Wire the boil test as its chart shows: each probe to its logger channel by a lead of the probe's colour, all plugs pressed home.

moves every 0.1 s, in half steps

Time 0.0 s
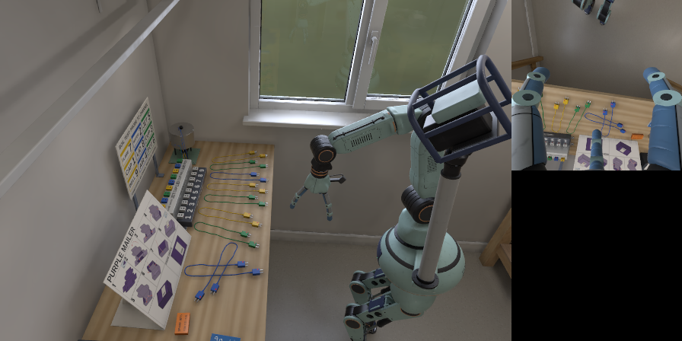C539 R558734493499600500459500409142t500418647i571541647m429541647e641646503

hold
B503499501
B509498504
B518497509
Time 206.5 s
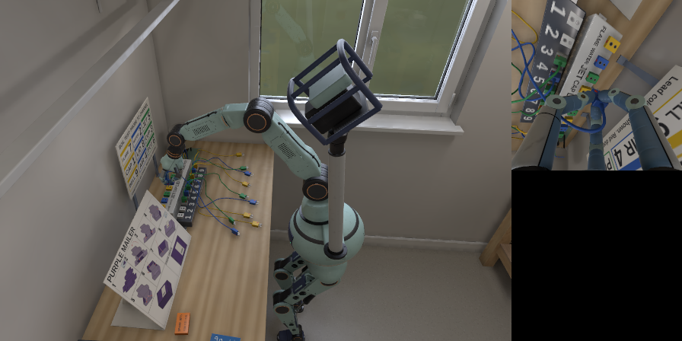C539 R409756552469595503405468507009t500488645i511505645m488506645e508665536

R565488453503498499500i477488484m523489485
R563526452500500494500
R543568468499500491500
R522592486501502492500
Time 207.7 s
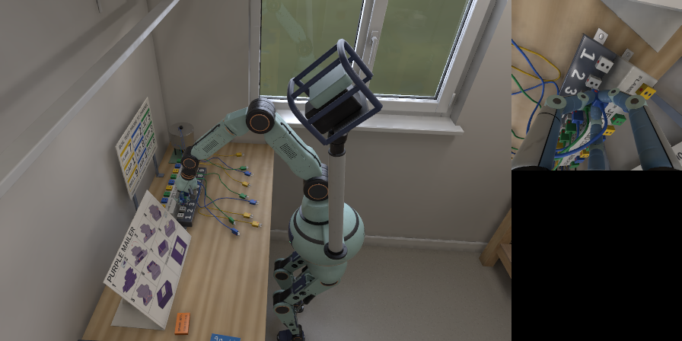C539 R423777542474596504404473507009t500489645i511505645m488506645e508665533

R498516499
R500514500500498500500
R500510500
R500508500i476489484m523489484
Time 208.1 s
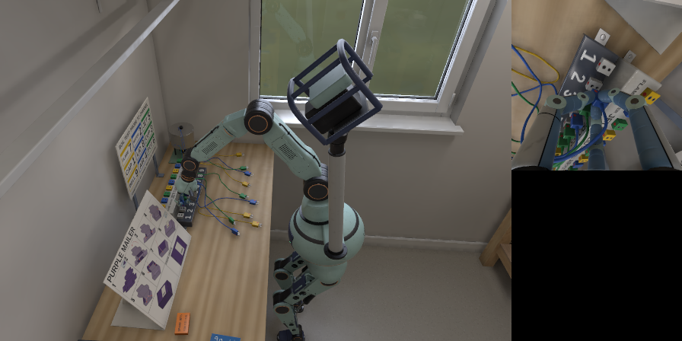C539 R422780542474596504404473505009t500489645i511505645m488506645e506666533

R500508500
R500508500
R500508500
hold
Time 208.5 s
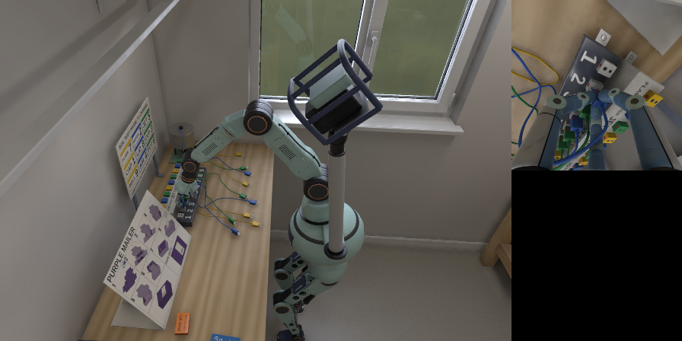C539 R422781542473596504404473505008t500489645i511505645m488506645e505666533

R500504500
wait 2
R500510500i475488482m525488482
R500516500t500516490i474487481m526487481
R502522501
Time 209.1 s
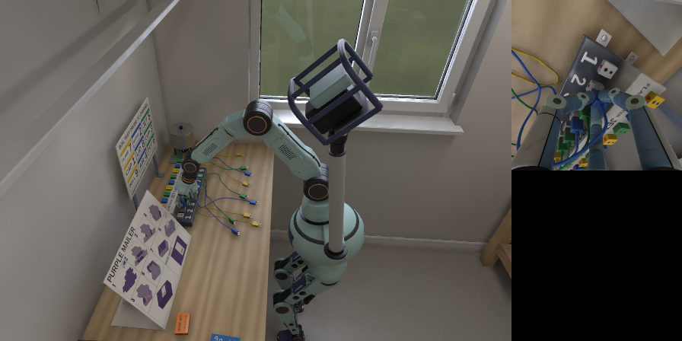C539 R422783542473596504404473505008t500489645i511505645m488506644e505667533

R502522501
R502526501
R502530501t500518489i475486482m524487483
hold
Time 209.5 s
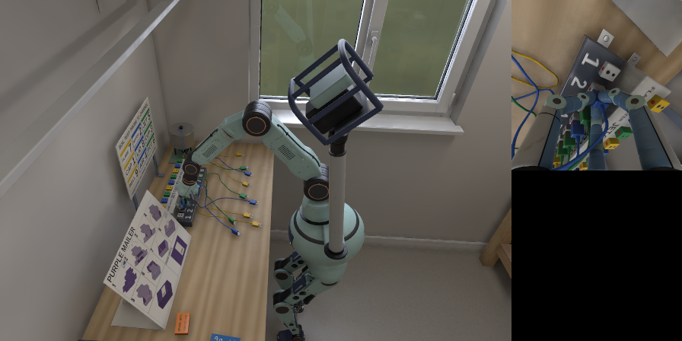C539 R423784542472596504404472505008t500490644i511506644m488506644e504667533

hold
R498518499
hold
R498516499
R498510499
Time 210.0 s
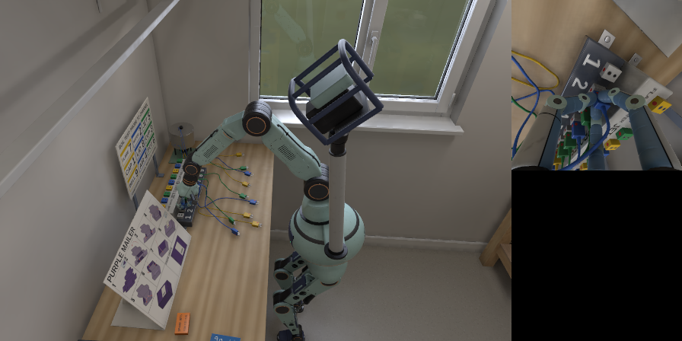C539 R423785542473596504404473505006t500491643i511505644m488506644e504668533

R498502499
R498498499
R498496499
hold
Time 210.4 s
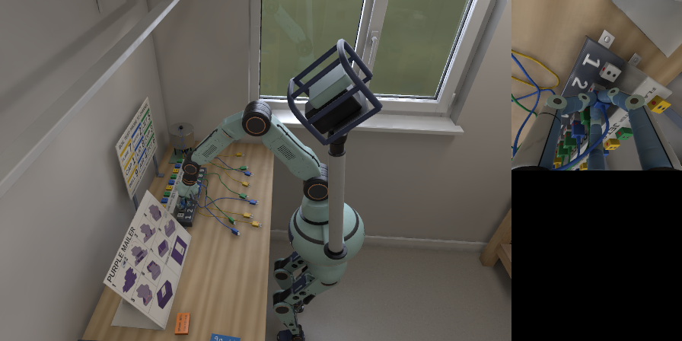C539 R423785542474596504404474505007t500491643i511504645m488505644e504667533

hold
R500502500t500513493i479490486m521490487
R500506500t500511494i480491487m519491488
Rt500506497i487494492m514494493
Rt500495501i499501499m502501499
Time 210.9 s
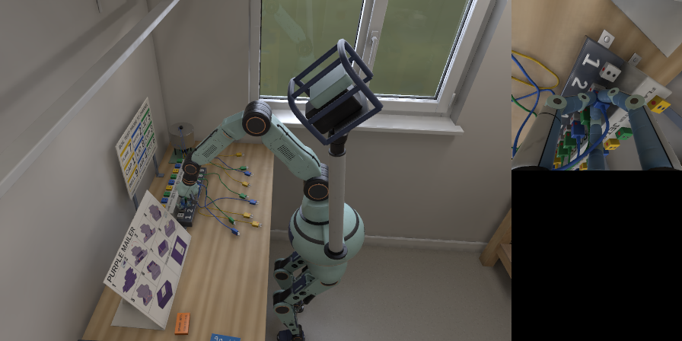C539 R423785542473596504404473505007t500490644i511504645m488506645e504668533

Rt500488503i508506502m494505502
Rt500487503i509507502m492506502
Rt500489502i509508502m492507502
Rt500496501i505504501m493505502
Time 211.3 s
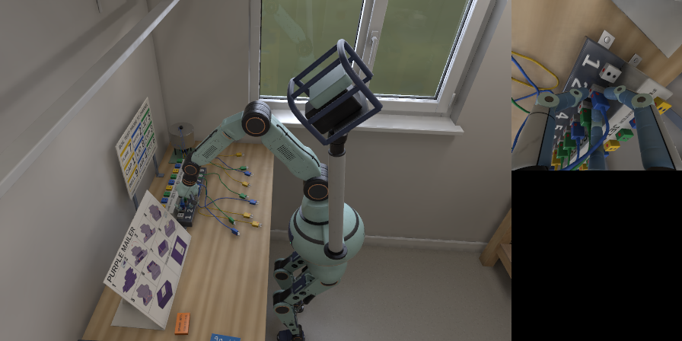C539 R423785542473596504404473505028t500477646i520511647m483511646e504668533

Ri501501500
R499500502t500499500i501500500m493504501
R501492503t500499500m492503501
R502480501t500495500i505503500m488505501
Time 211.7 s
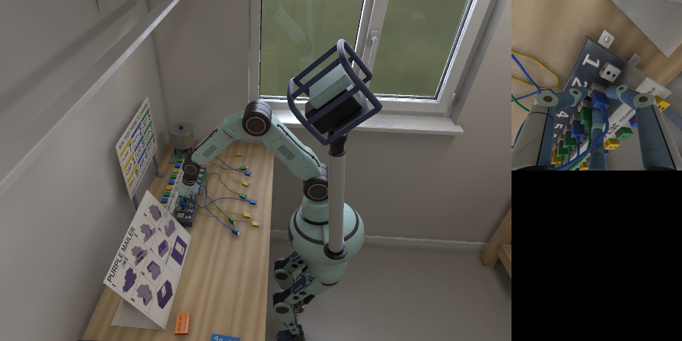C539 R423784542473596504404473505034t500476647i521512647m477515647e504667533

R505454498t500494500i505503500m489504500
R506430494m491503500
R508408490500498500500m500500499
R513400486501494498500m504498500
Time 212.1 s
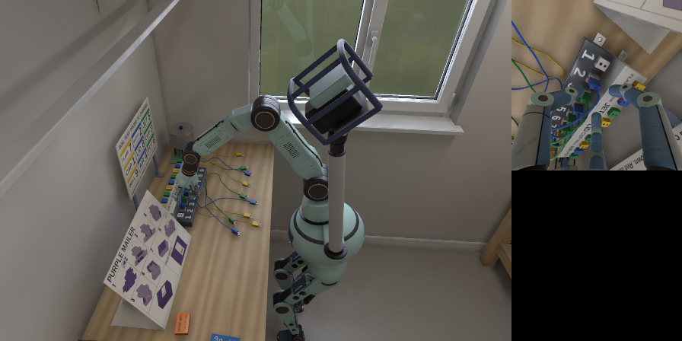C539 R425768541473596504404473504047t500470647i526515647m469517647e512661532

R537414485503478491500
R563444488504460482500m504498500
R585476491504442476500
R599502494502430471500
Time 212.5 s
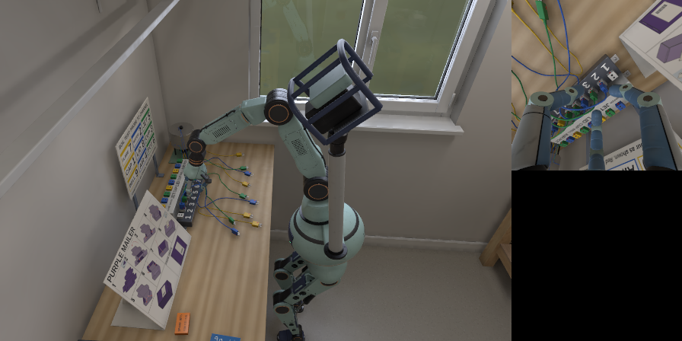C539 R440757538485599500405486471044t500470647i526515647m473515647e523654531

R603526495498426468500
R601540495493424466500
R599546494486426466500
R599550494481428464500
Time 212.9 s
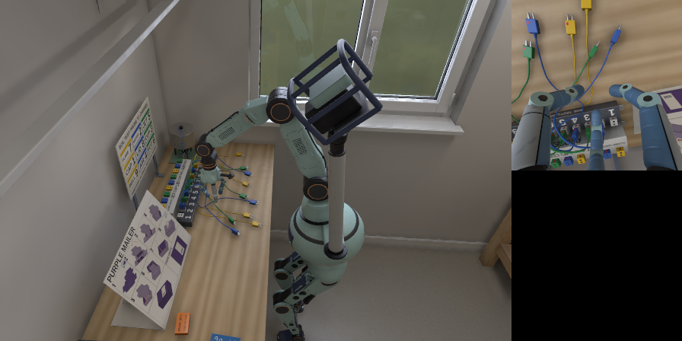C539 R462766537511599493434502425044t500470647i526515647m474515647e525653532

R599550496474430464500
R595550495468432464500
R595552495459436465500
R592552496455442465500
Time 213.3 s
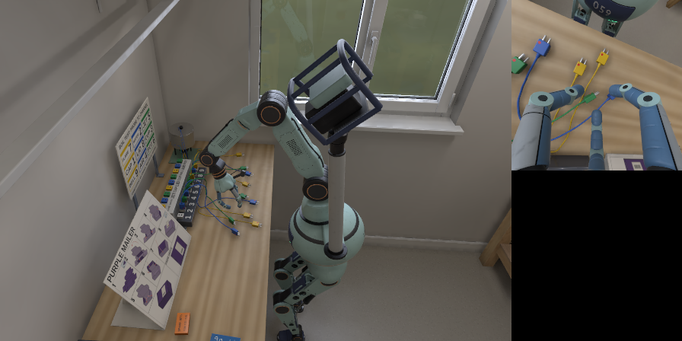C539 R484777535542589482477491403044t500470647i526515647m474515647e518657535

R588554497454450469500
R577552497458460475500
R561542496469474481500
R541528497482486490500
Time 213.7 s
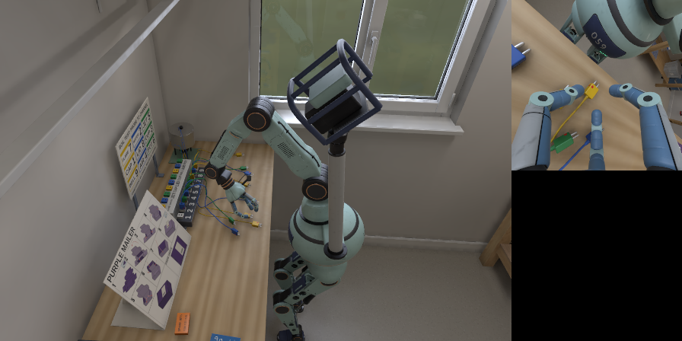C539 R499786535562574473499467406044t500470647i526515647m474515647e506666539

R520514498
hold
hold
hold
hold
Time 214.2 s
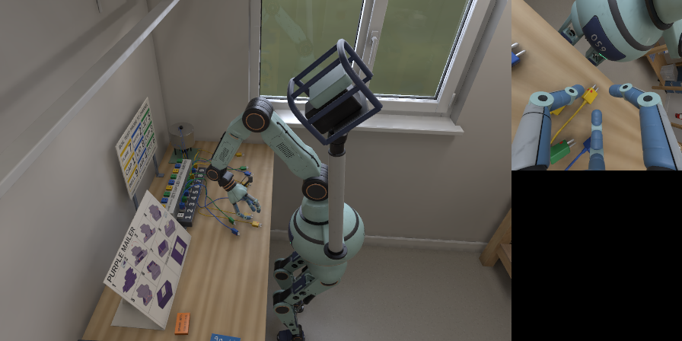C539 R501787534563573473500466406044t500470647i526515647m474515647e505667540

R505508493499494502500
R510516484501486504500
R514526477502482507500
R517534474501480509500
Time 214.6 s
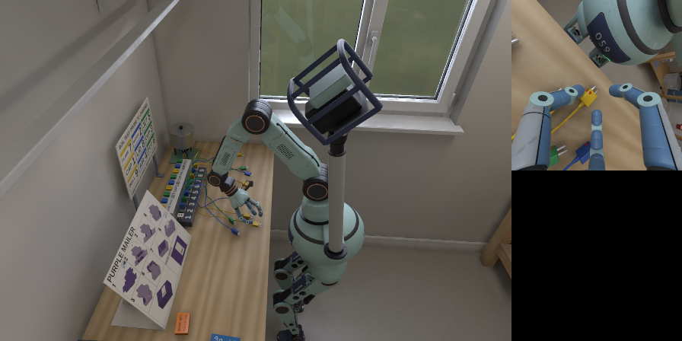C539 R503792531562576480511466406044t500470647i526515647m474515647e504668537

R514534484500486506500
R507530492
R503522499
R502516501t500505500i495497500m505497500
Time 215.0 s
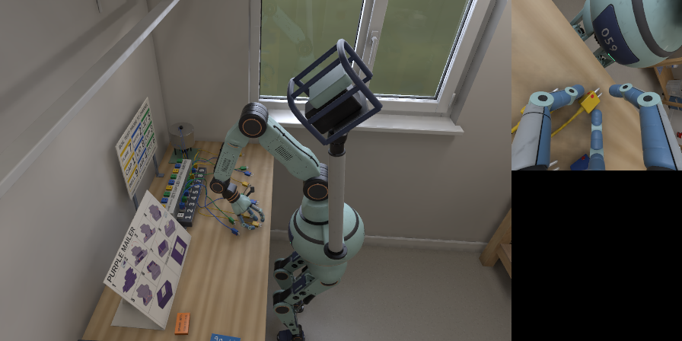C539 R505797529562577483516467407043t500471646i526515647m474515647e501670535

R498508499
R496508499t500504501
Rt500501500i496498499m504498499
Rt500506498i490494496m510494496
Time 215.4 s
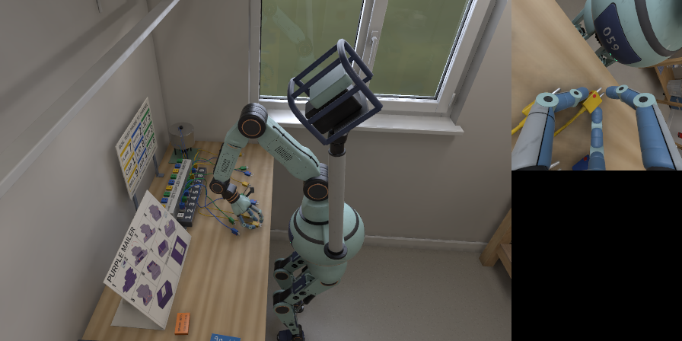C539 R504798530562577483516467407030t500478646i520512646m479512646e501671535

R498504499t500510496i484491493m515491493
Rt500506498i491495496m509494496
Rt500502500i499500500m502496499
Rt500500501i506503503m498495500
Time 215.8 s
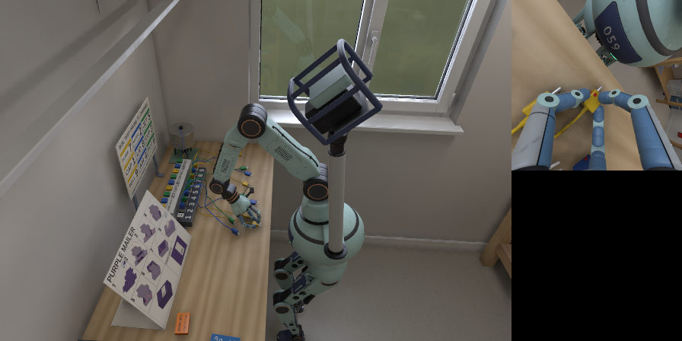C539 R504798529562577483516467407019t500480645i510506643m484512645e500671535

Rt500503500i503501502m501493499
Rt500507497i495497497m509490495
R500502500t500509496i490495495m514490493
hold
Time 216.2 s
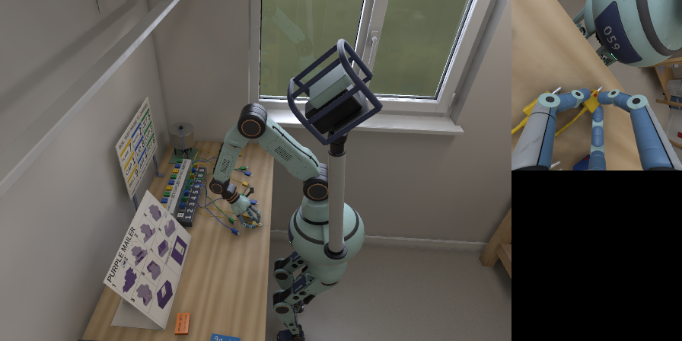C539 R504799530562577483516467407015t500481645i507504641m485512645e500671535

Ri496498499m511489494
Rt500510496i498499499m510487493
Rt500511496i499499499m509486493
Rt500509497i501500501m507486495
